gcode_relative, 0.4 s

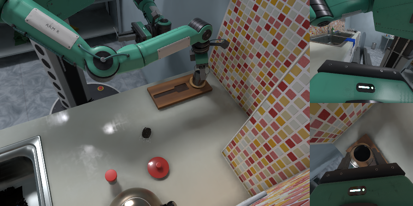R 649 194 99, 25 15 -96, 51 -86 0, 68. L 308 57 191, -47 -88 8, -88 47 0, 10. Base. Camera 809 -491 755, -28 51 -81, 83 56 7

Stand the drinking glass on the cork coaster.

T1 G91 G1 X0.0 Y-0.4 Z-0.8 A0.0 B0.0 C0.0 S98.3
T2 G91 G1 X0.0 Y0.0 Z0.0 A0.0 B0.0 C0.0 S7.2
